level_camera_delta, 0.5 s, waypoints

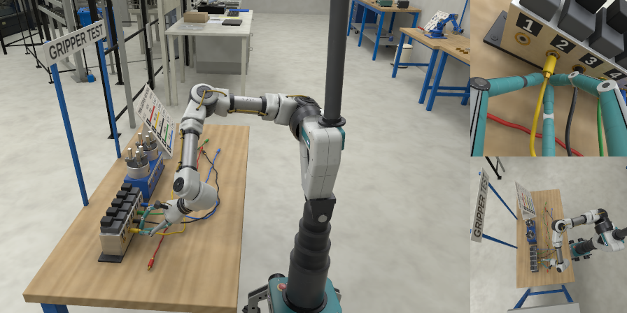R -314 859 987, -75 64 17, 17 -7 98, 7, tips 0 -14 199, 7 4 200, -7 4 200. Base. Camera 917, 1 49 87, 100 -1 0

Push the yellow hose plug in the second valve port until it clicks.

R477498505500500500493t500510497i490494496m510495496 B500500500
